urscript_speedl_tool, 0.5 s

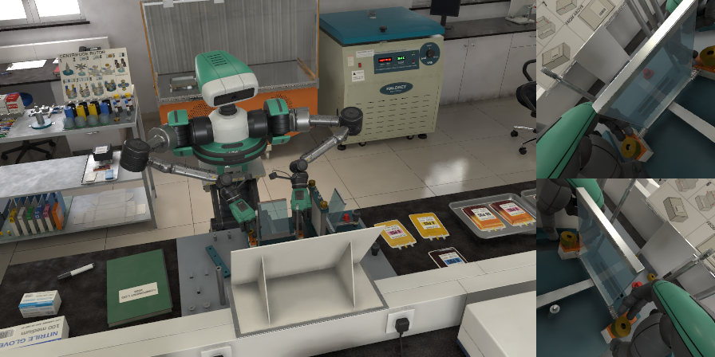R -111 1099 1407, 5 100 3, 67 -1 -75, 34, tips 15 22 124, 24 72 125, 6 71 125, -10 41 66, -22 39 60. L 70 1099 1446, 5 100 -2, 4 1 100, 34, tips 15 -22 125, 24 -71 125, 7 -71 126, -10 -40 66, -21 -39 59. Base. Camera 1187, -2 52 85, 100 4 0

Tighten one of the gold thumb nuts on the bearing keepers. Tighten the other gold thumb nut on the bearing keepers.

speedl(in_tool([0.000, 0.000, 0.000, 0.00, 0.01, -0.03]), a=5) # right
rq_move(164) # right
set_thumb([0.000, 0.000, 0.000]) # right
set_index([0.000, 0.000, 0.000]) # right
set_middle([0.000, 0.000, 0.000]) # right
set_ring([0.000, 0.000, 0.000]) # right
set_little([0.000, 0.000, 0.000]) # right
speedl(in_tool([0.000, -0.001, 0.001, -0.20, 0.12, -1.27]), a=5) # left
rq_move(171) # left
set_thumb([0.000, 0.000, 0.000]) # left
set_index([0.000, 0.002, 0.000]) # left
set_middle([0.000, 0.002, 0.000]) # left
set_ring([0.000, 0.000, 0.000]) # left
set_little([0.000, 0.000, 0.000]) # left
set_base([0.000, 0.000, 0.000])
